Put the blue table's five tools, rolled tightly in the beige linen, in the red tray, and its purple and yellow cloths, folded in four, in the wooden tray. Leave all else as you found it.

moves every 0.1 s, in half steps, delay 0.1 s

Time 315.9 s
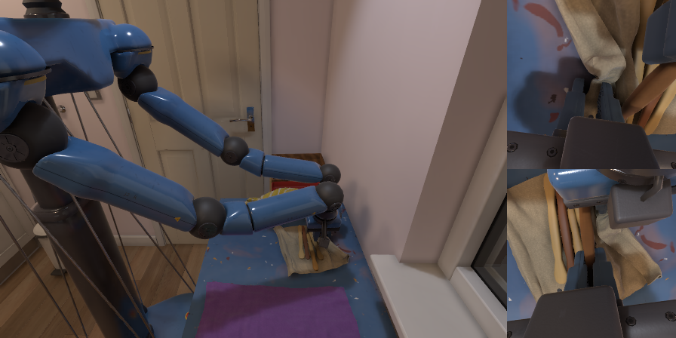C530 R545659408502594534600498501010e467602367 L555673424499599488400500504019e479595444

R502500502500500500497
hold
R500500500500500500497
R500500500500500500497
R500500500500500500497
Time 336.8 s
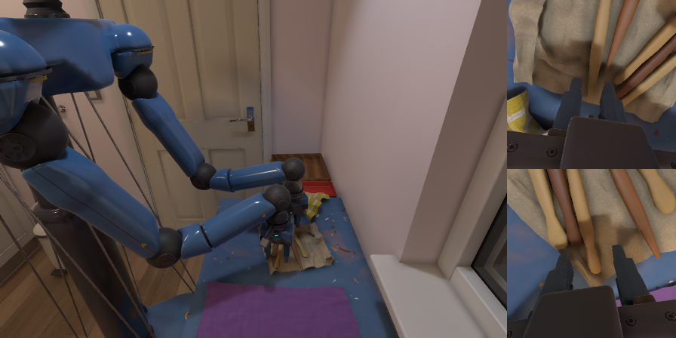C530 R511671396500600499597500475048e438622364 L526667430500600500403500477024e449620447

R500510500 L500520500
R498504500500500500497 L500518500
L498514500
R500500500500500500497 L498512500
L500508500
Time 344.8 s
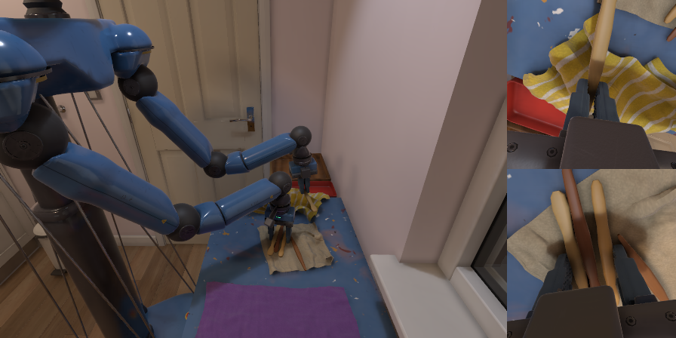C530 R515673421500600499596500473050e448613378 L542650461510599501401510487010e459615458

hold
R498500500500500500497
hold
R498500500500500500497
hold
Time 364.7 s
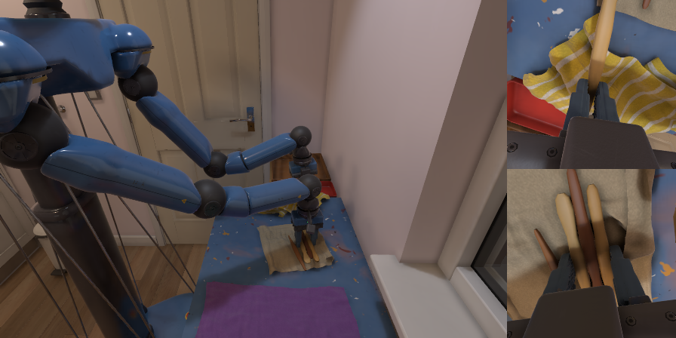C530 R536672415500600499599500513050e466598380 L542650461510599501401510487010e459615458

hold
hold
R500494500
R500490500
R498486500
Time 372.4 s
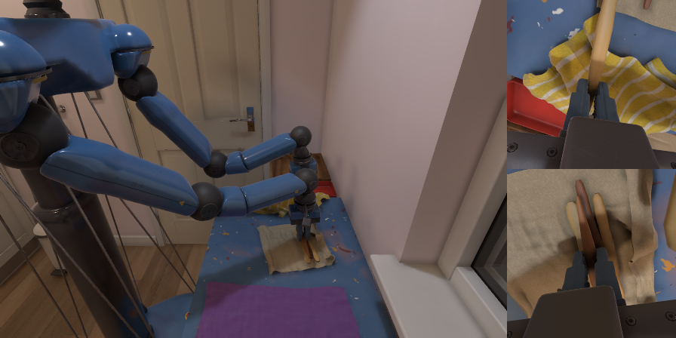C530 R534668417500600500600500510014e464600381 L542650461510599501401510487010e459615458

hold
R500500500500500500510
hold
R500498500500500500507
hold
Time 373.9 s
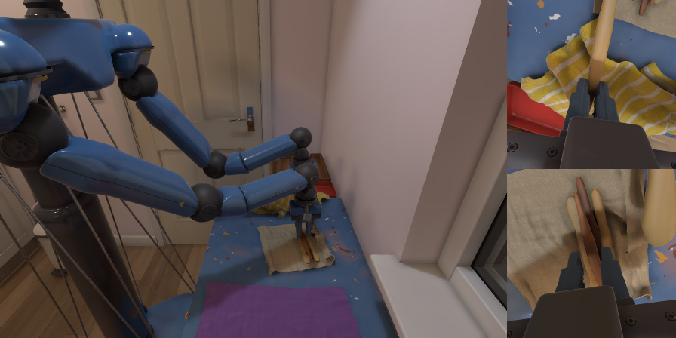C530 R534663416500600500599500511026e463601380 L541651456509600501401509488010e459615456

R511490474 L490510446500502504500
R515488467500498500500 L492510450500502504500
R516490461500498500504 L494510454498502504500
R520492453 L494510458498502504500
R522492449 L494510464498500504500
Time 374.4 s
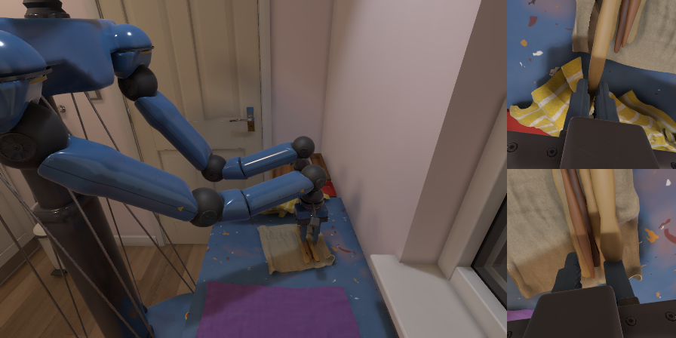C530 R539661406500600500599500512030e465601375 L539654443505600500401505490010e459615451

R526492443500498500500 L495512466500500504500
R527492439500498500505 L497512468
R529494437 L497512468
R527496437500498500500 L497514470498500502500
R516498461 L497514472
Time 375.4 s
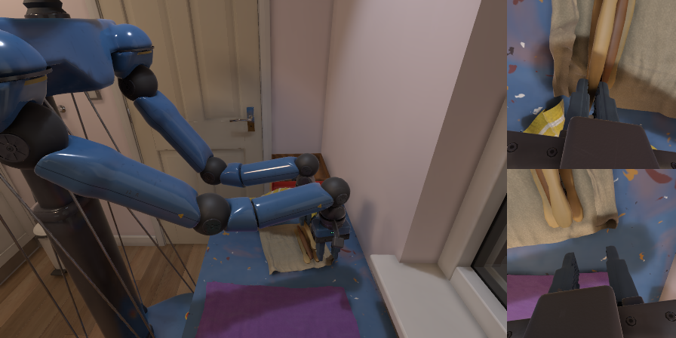C530 R547659387500600500599500513035e470599367 L537662428501600500401500490010e459614445

hold
hold
hold
L498500500
hold
hold
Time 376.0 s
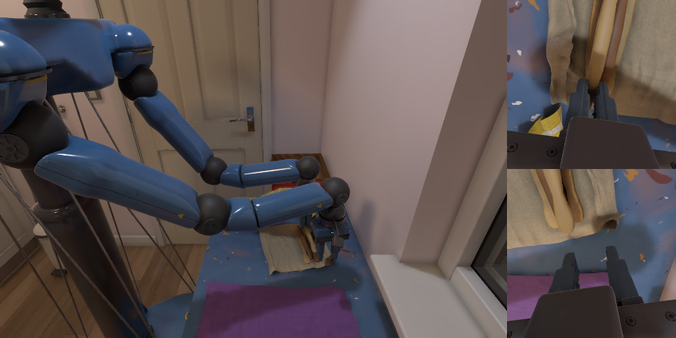C530 R547659387500600500599500513035e470599367 L537663427500600499401500490010e459614445

L500506500504500500496
L500512500506502500504
L500512498506502500500
L500510500506500500500
L500508500506498500500
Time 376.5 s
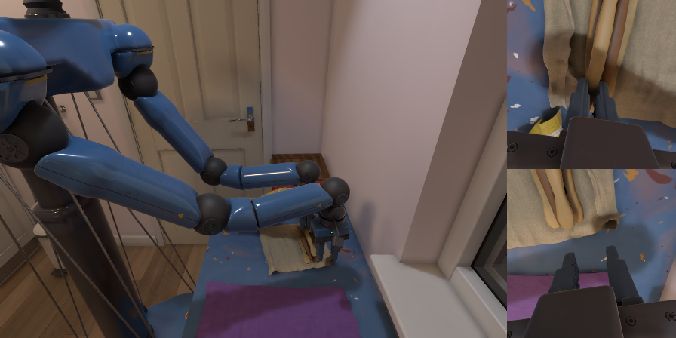C530 R547659387500600500599500513035e470599367 L537666426500600504400501490010e459614443

L500504500506500500500
hold
L498500500500500500510
hold
hold
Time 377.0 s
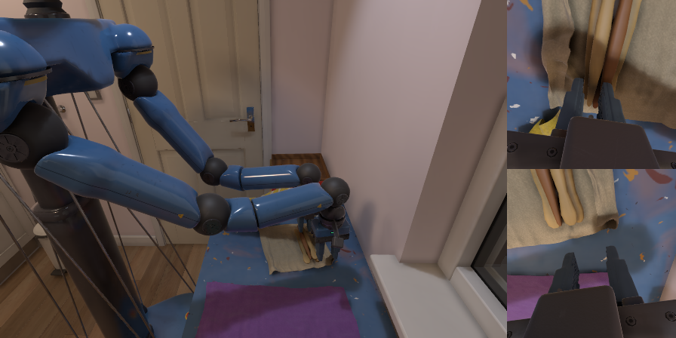C530 R547659387500600500599500513035e470599367 L537667426500600507400501490020e459613443

hold
hold
L500500500500500500493
hold
hold
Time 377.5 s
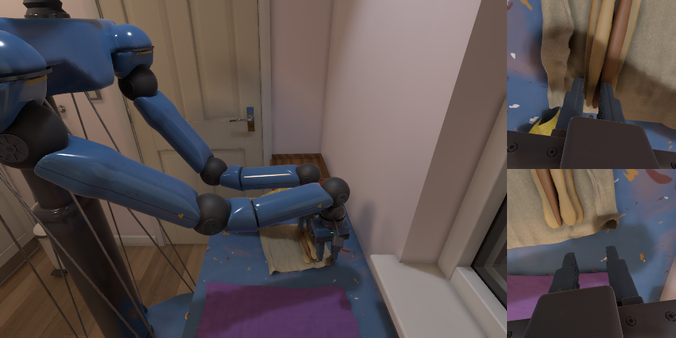C530 R547659387500600500599500513035e470599367 L537667426500600507400501490014e460613443

hold
hold
L500498500500500500504
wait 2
L498496500
L498490500
R502500508 L500486500
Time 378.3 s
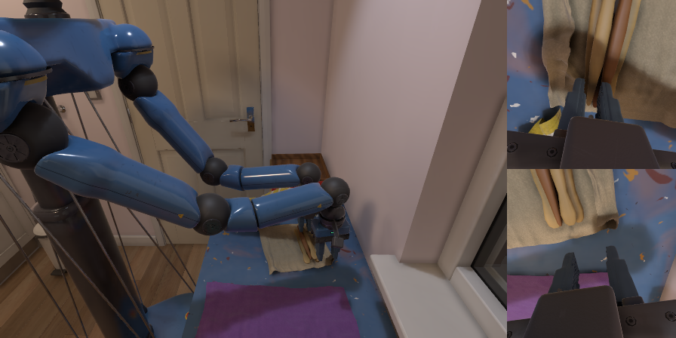C530 R547659387500600500599500513035e470599367 L537666427500600507400501490017e460613443

R505502514 L500482502
R507504518500498500500 L500484502
R505506518 L500488502500500500506
R505504516500498500500 L502492506498498500500
R505502516 L507494512496498500511
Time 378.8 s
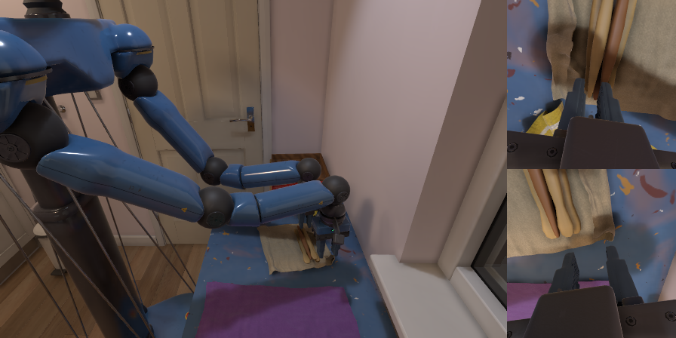C530 R549660392500600500599500515035e472595369 L537662427500600506401501490020e460613443

R507502516500498498500 L513496521494498500500
R507502518 L519498531494498500506
R505504518500498500500 L522500537494498500500
R505504516 L522498537494496500500
L513498523
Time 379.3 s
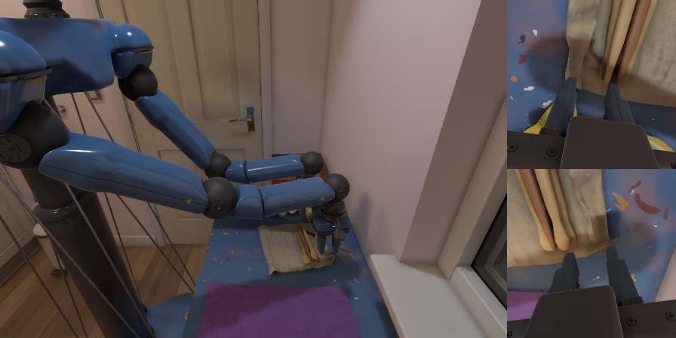C530 R550661397500600500599500516035e475590372 L543662436500600500401500487034e464611448

R500500502
L500498500
hold
hold
R500498500 L500498500
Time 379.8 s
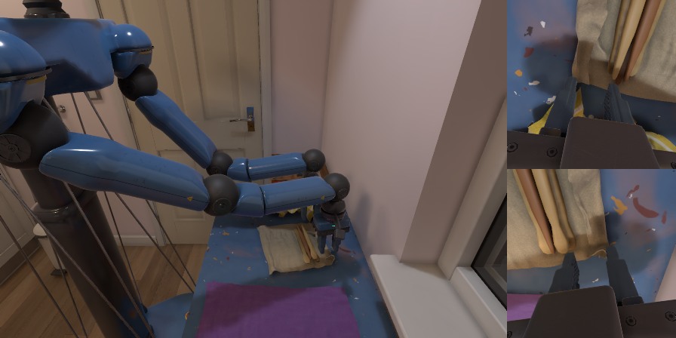C530 R550661397500600500599500516035e475590372 L543662437500600500401500487034e464611448

Re498518500 Le502514500
Re496532498 Le504526500
Re496538498 Le504530500
Re498536500 Le506528500
Re500534500 Le506528500
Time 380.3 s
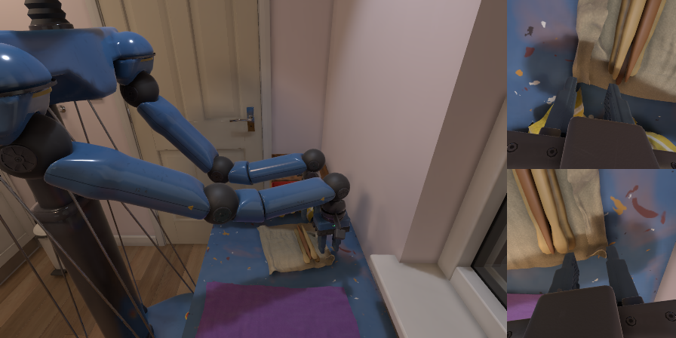C530 R550661397500600500599500516035e474598372 L543661437500600500401500487034e465617448

R500500500e500528500 L500500500e506524500
Re500520500 Le504518500
R500500500
R498500500
hold
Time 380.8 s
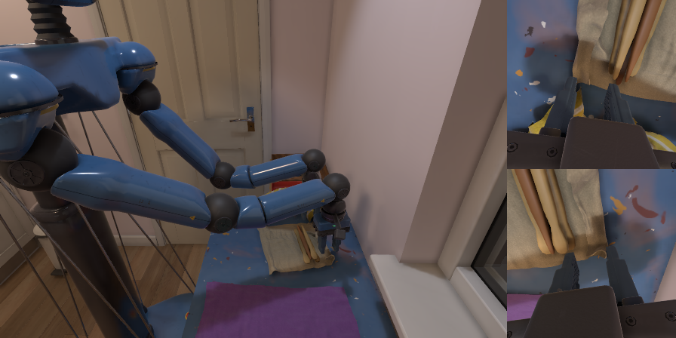C530 R551661397500600500599500516035e474602372 L543661437500600500401500487034e466620448

hold
hold
R508510508502500490503 L508508502
R515520515503502482506 L516516503500500500503
R515520513503504478500 L518516503
R510518510503504480500 L514514501500500500505
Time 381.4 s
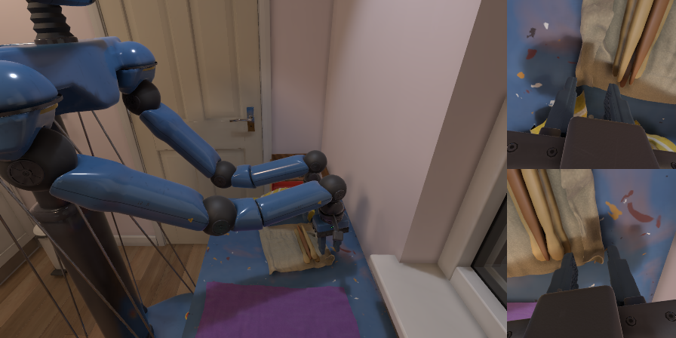C530 R552664399509600501598491515041e470607372 L545664437500600500401500487034e468619448

R504518506501502488500 L510514500
R502516502 L508514500
R500514500 L504516500
R500512500 L500516500
R500512500 L500516500
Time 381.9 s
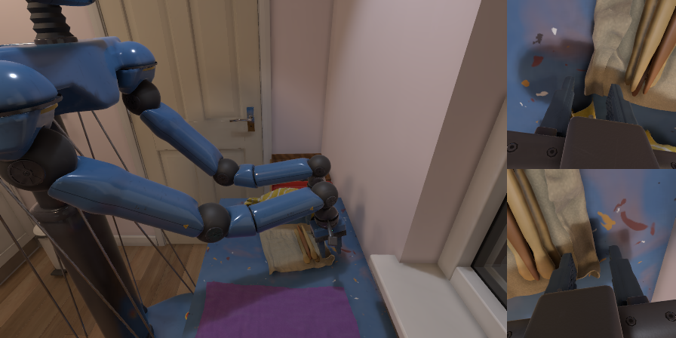C530 R554669400517599502598483514041e468610372 L548668437499600500401499487039e469618448

R500510500 L500516500
R500508500 L498514500
R500506500 L498510500
L500508500
R502500500 L500506500
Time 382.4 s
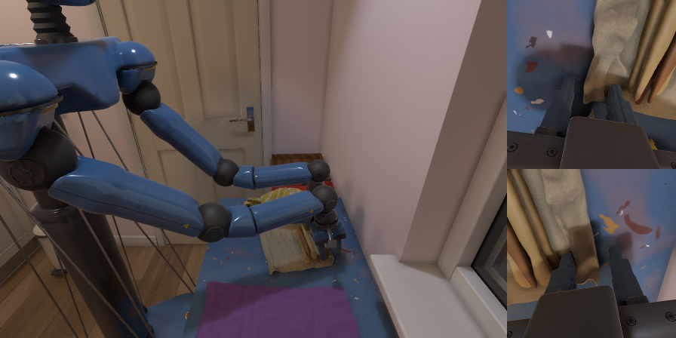C530 R554671400517599502598483514041e469609372 L548672437500600500401500487039e469618448

R506500500 L502502500
R508500500 L504500500
R506500502 L506500502
R508498502 L506500502
R506498502 L506500502
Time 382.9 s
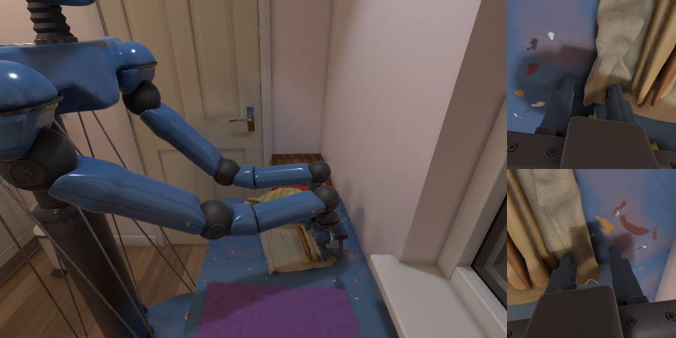C530 R555672400517599502598483514041e471607373 L549673437500600500401500487039e470617448

R504498500 L508500502
R504496500 L506498500
R504494500 L504496500
R502496502 L504492500
L504490500
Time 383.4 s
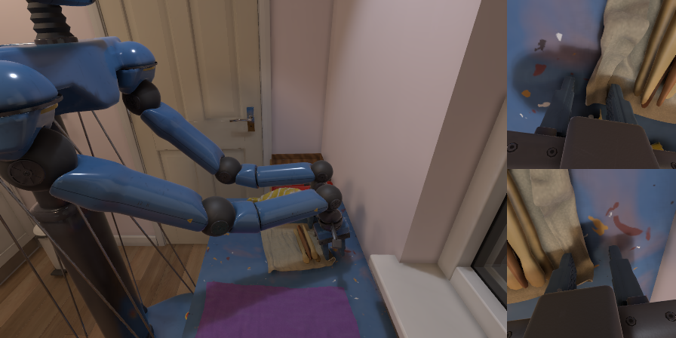C530 R557671400517599502598483514041e472605373 L550672438500600500401500487039e471615448

hold
hold
hold
hold
hold
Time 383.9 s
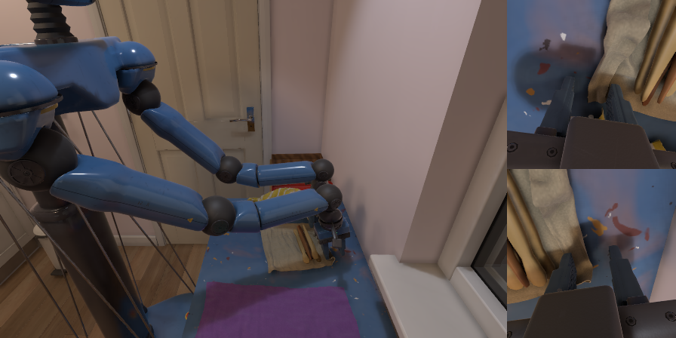C530 R557671400517599502598483514041e472605373 L551671437500600500401500487039e472615448

hold
hold
hold
hold
hold
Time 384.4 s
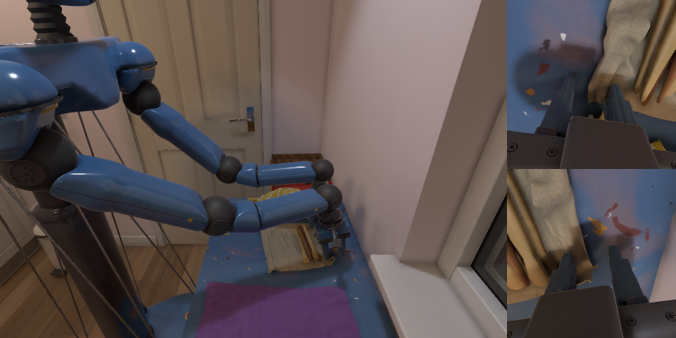C530 R557671400517599502598483514041e472605373 L551671437500600500401500487039e472615448

hold
hold
hold
R498494500 L500496500
R498488500 L502494502
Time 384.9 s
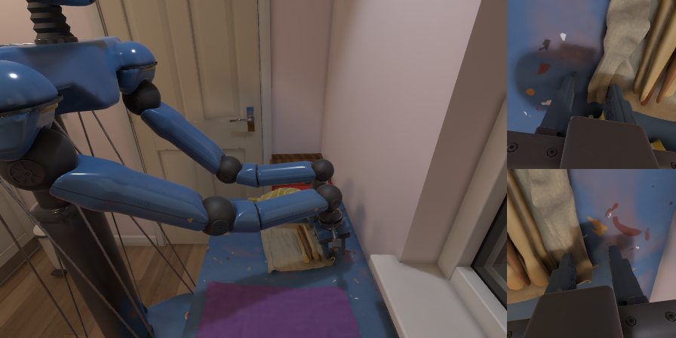C530 R557671400517599502598483514041e472605373 L551671437500600500401500487039e472615448

R498486498 L504492502
R498486498 L502492500
R498486500 L502494500
R498486500 L504494500
L504494500
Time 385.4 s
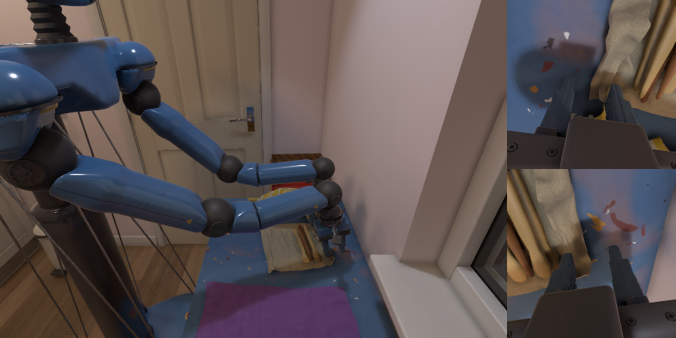C530 R556667400517599502598483514041e471606373 L552670438500600500401500487039e473614448

L504494500
L504494502
L504494502
L504494500
L506496500
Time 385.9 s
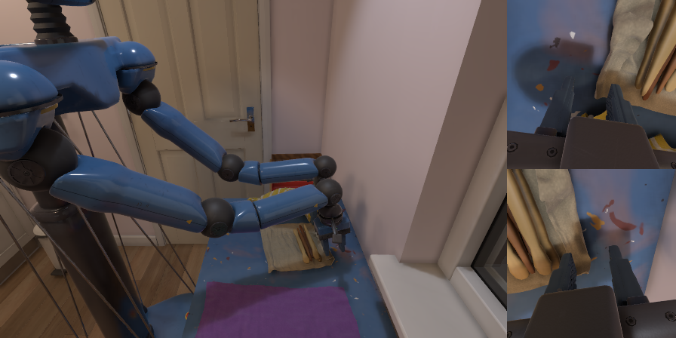C530 R556666400517599502598483514041e471606373 L553668438500600500401500487039e474613448

hold
hold
hold
R496494498502514500500
R492492496504528502497
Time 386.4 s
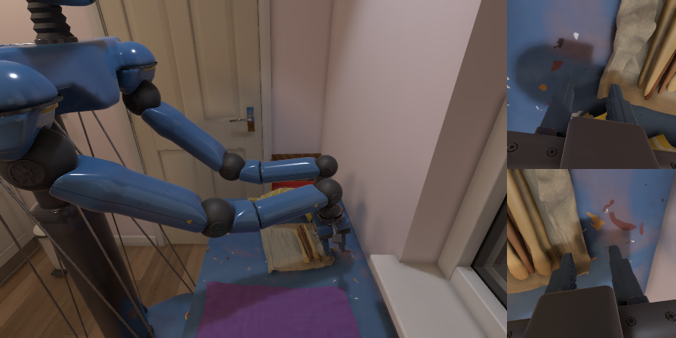C530 R556666400517599502598483509041e471607372 L554668438500600500401500487039e474612448

R492492494504532502500
R494492494504532502500
R494494494504532504500
R494494494502532504500
R494494496502530502500
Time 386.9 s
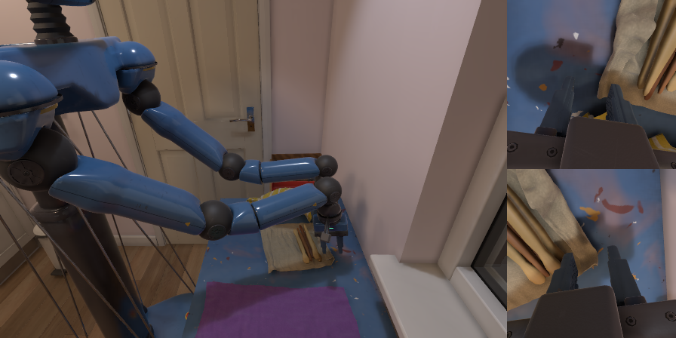C530 R554664398514599500596486475038e470608372 L554668438500600500401500487039e474612448

R494494496504530502497 L498498500498500500494
R492496496504532502500 L488498501
R494496496504532504500 L478498499500500500493
R494498498502530504500 L476498499
R496498498502532502500 L478496499500500500493
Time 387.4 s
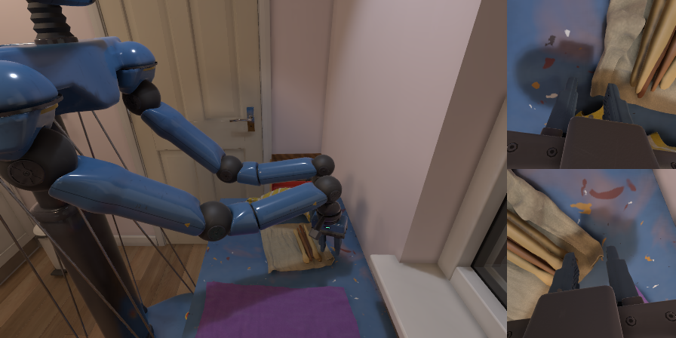C530 R553663397512599500586489449035e470608372 L550668438500600499401500487032e471616448

R494498498504532502500 L478498499
R496498498504532502497 L480500499500500500493
R496500498502532502500 L482500499
R496500500502534502496 L484498499500500500493
R496502500500536502500 L488500499
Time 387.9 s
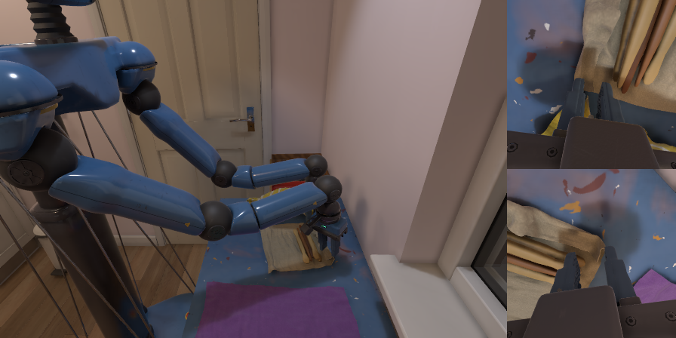C530 R551663397510600498562493422031e470608372 L544667438500600499401500487011e466620448

R498502500500534502500 L490500500500500500496
R498502500500534500500 L492500500
R498502498502536500500 L494500500500500500497
R496504498502536502500 L496502500
R498504498500536502500 L498506500
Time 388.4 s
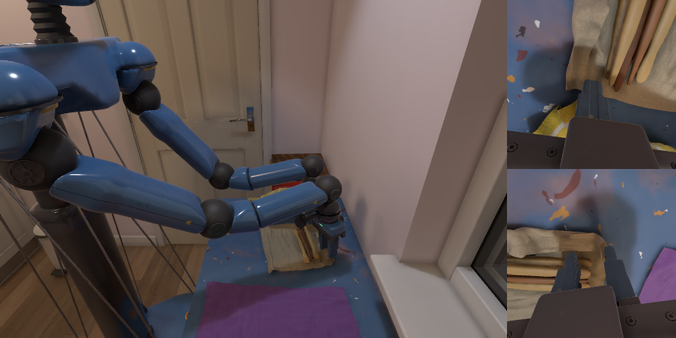C530 R551664397508600496535494407031e471607373 L543668438500600499401500487000e464622449

R498506500500534502500 L500512500
R498506500502534500497 L498516500
R498504500502536500500 L498516500
R498506498500534502500 L500514500
R498510500500520500500 L500512500
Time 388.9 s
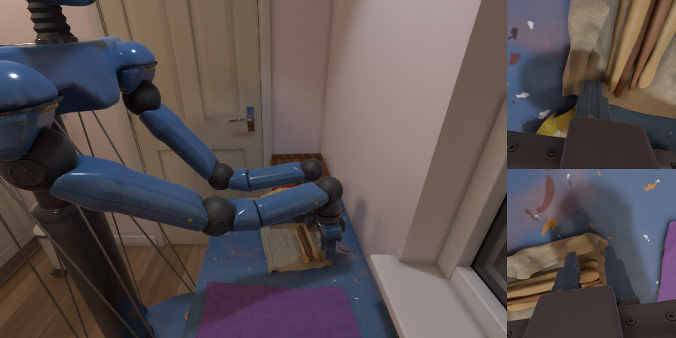C530 R550666397505600495502494400028e472605373 L543672438500600499401500487000e464622449

R498514500500506500500 L500510500
R498518498 L500506500
R500518498 L498506500
R500518498
R500514500
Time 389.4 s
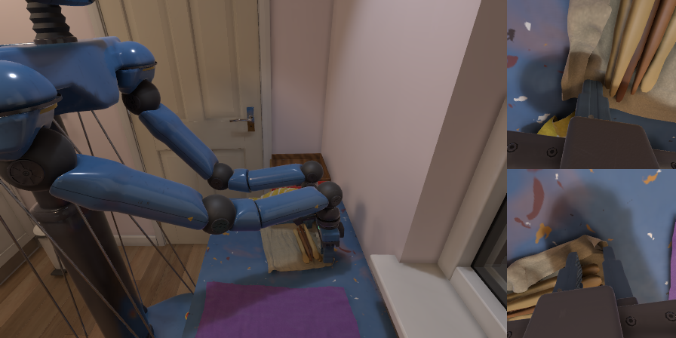C530 R550671396505600494499494400028e472604373 L543673438501600499401501487000e464622449

R500510500
R500508500
hold
R502502502500500500495
hold
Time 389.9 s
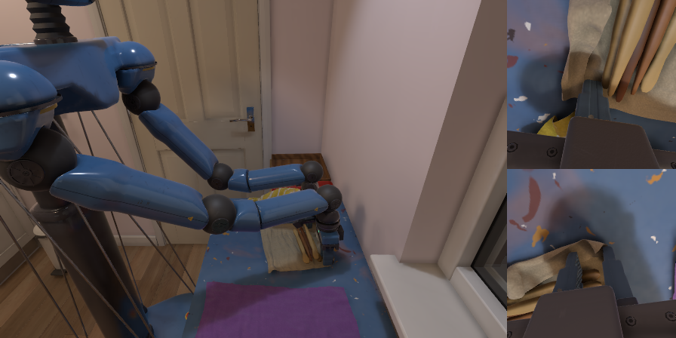C530 R550672396505600494499494400028e473604373 L543673438501600500401501487000e464622449

R500500502500500500493
R500500504500500500504
R500502506
R500500508500500500493
R500500508
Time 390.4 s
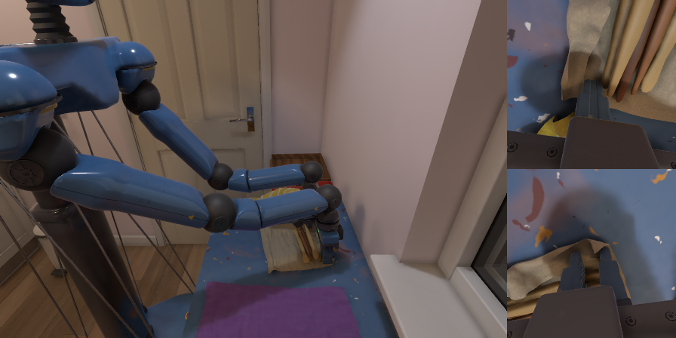C530 R550673398505600494499494400021e473603374 L543673438501600500401501487000e464622449

R502500506
R502500506500500500504
R500500506500500500495
hold
hold
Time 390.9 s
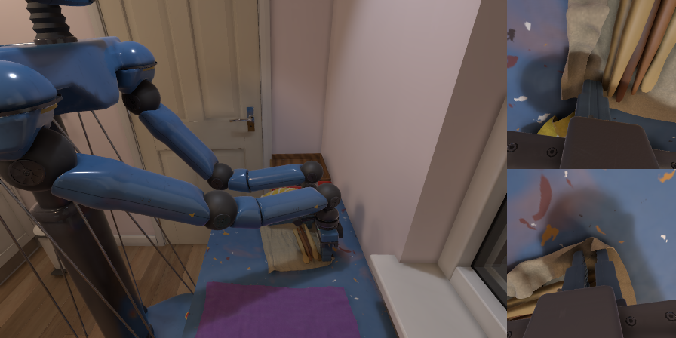C530 R550673399505600494499494400007e473602375 L543673438501600500401501487000e464622449

R500500500500500500497
hold
R502502500500500500497
hold
hold
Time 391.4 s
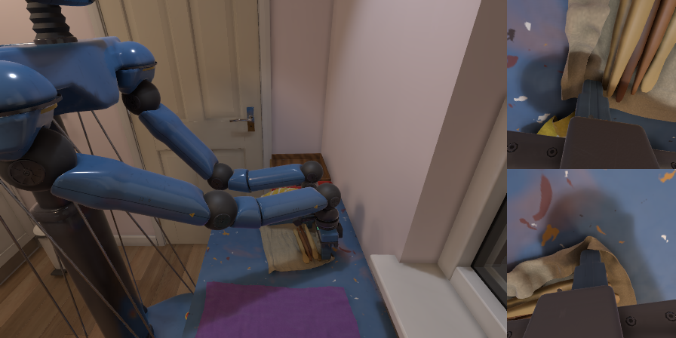C530 R550673399505600494499494400000e473602375 L543673438501600500401501487000e464622449

R500500500
hold
R500498500
R502496500
R504494500
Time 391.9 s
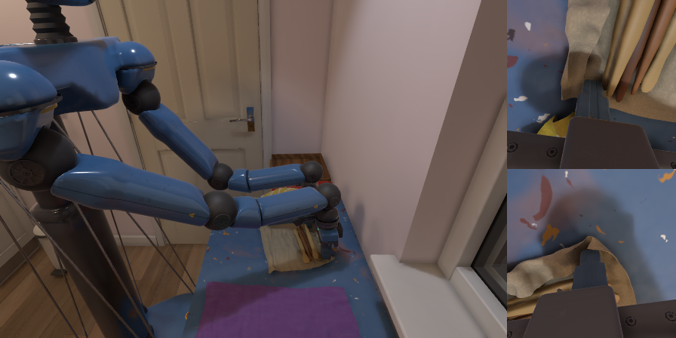C530 R550672399505600494499494400000e473602375 L543673438501600500401501487000e464622449

R506492500
R506488500
R506486500
hold
hold
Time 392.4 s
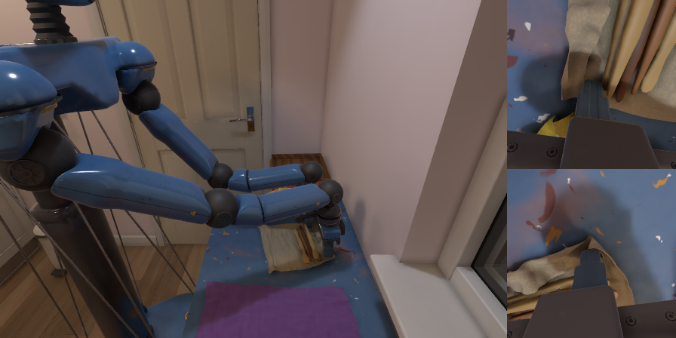C530 R552669399505600494499494400000e474601375 L543673438501600500401501487000e464622449

hold
R500484500500500500510
R498468500
R496470500
R496480502500496500514
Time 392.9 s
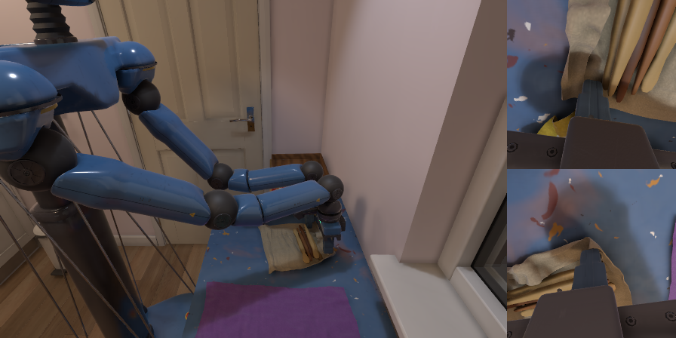C530 R551664399505600495499495400009e473603375 L543673438501600500401501487000e464622449

R496488504500484502500
R494494504500470502505
R494498504500464502500
R492500504500464502505
R490500506500464502500
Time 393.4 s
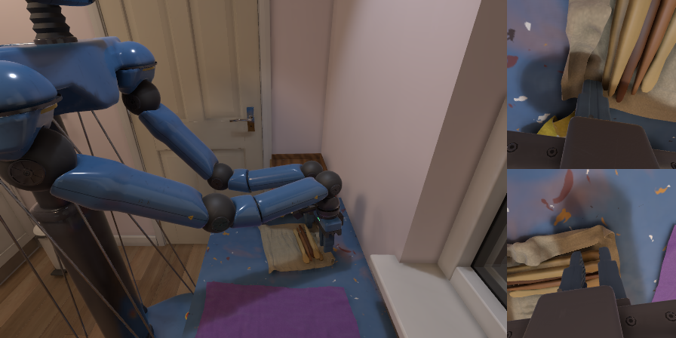C530 R549663400505600496526495404024e471605374 L543673438501600500401501487000e464622449

R490500508500464502504
R490498508498464502500
R488498509498464502505
R486500509500466502500
R486500511500466502504
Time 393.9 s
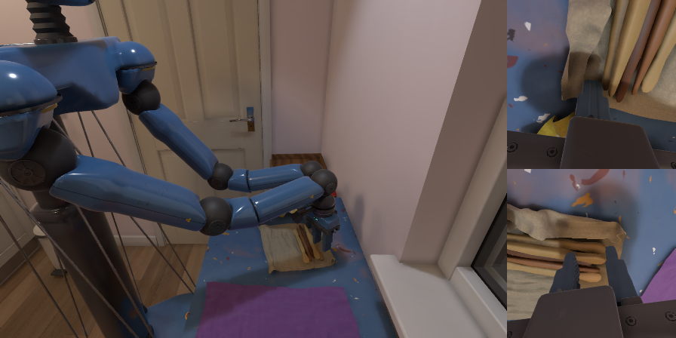C530 R546662402505600497557495418033e469608375 L543673438501600500401501487000e464622449

R488500511500464502500
R488500511500464502505
R486500509500464502500
R486500511500464502504
R488500511500464502500
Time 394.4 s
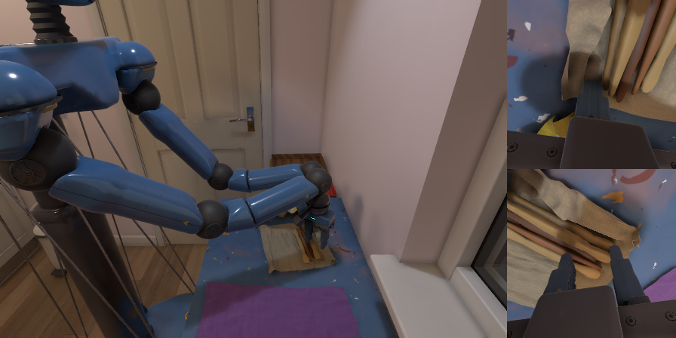C530 R542662405504600499582496443046e467610375 L543673438501600500401501487000e464622449

R488500511500464502504
R488500509500464502500
R490500506500466502505
R492500506500466502500
R492500506500464502505
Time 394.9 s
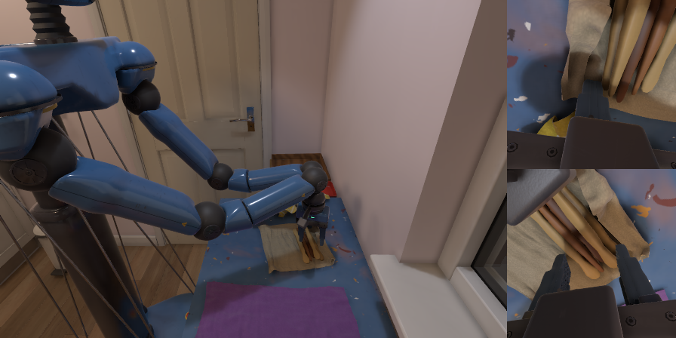C530 R539662408502600500597498475055e465611376 L543673438501600500401501487000e464622449

R492500506498464502500
R494500504498464502504
R496500502500464502500
R498502502500468502500
R500510502500480502500
